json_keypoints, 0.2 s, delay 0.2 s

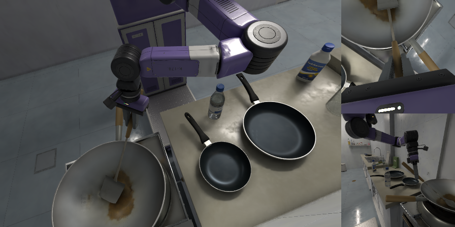R 605 -300 997, 5 -25 -97, -63 -76 17, 19. Camera 972 -221 1525, -55 11 -83, 33 94 -9
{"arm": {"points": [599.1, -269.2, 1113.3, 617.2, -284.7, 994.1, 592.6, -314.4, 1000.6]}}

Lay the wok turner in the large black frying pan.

{"arm": {"points": [597.0, -268.5, 1135.0, 618.4, -295.7, 1019.6, 605.0, -310.8, 1022.5]}}
